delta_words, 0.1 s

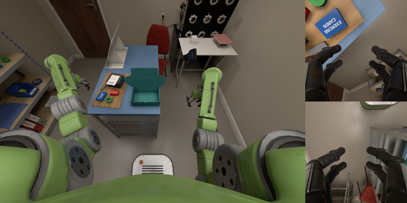R 288 599 370, 0 100 0, -100 0 0, 43, tips 18 -30 146, 18 30 146, -18 30 146, -18 -30 146. L -531 598 486, -8 99 9, -74 0 -68, 62, tips 18 39 147, 18 -39 147, -18 -39 146, -18 39 147. Base. Head 0 57. Camera 1571, 0 84 54, 100 0 0

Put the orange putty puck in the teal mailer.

R right 1 close 1t500501500i500500500m500500500r500500500 L right 1 up 1 open 1t500500500i500500500m500500500r500500500 B501503496
